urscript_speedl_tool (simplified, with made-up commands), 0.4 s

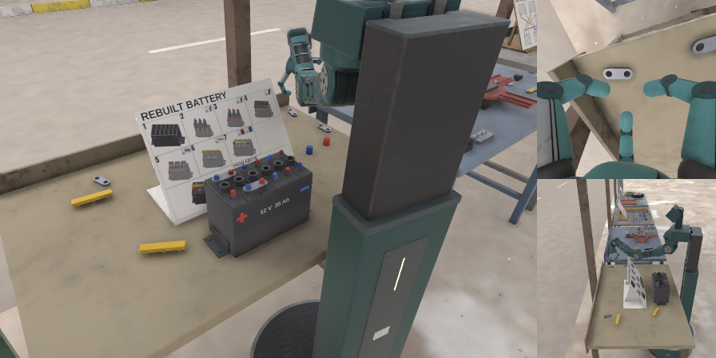R 114 571 1396, 0 100 1, -16 1 -99, 47, tips 0 -31 137, 28 16 137, -28 16 137. Base. Camera 664, 0 57 82, 100 -1 0

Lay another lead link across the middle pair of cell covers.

speedl(in_tool([-0.016, -0.034, 0.046, -0.02, 0.01, 0.00]), a=5)
rq_move(174)
set_thumb([0.000, 0.000, 0.000])
set_index([0.000, 0.000, 0.000])
set_middle([0.000, 0.000, 0.000])
set_base([0.000, 0.000, 0.000])
